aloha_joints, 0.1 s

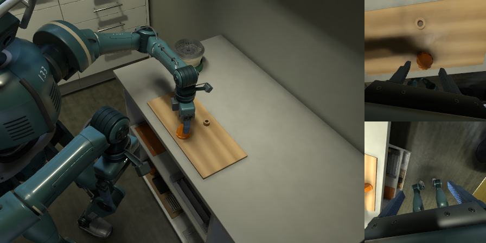R joints 102 22 -84 100 -78 98 -101, 414 -42 243, 0 0 -100, 0 -100 0, 110. L joints 39 65 -40 113 73 -99 75, 400 340 79, 0 0 -100, 62 -79 0, 72. Torso joints 368. Base. Camera 722 -364 933, -29 61 -74, 89 45 2
[0.685, 1.140, -0.691, 1.970, 1.280, -1.729, 1.315, 0.65, 1.773, 0.392, -1.468, 1.742, -1.354, 1.714, -1.766, 1.00, 0.368, 0.000, 0.000, 0.000]

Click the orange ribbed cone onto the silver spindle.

[0.674, 1.143, -0.694, 1.970, 1.274, -1.716, 1.309, 0.65, 1.773, 0.392, -1.468, 1.742, -1.354, 1.714, -1.766, 1.00, 0.368, 0.000, 0.000, 0.000]
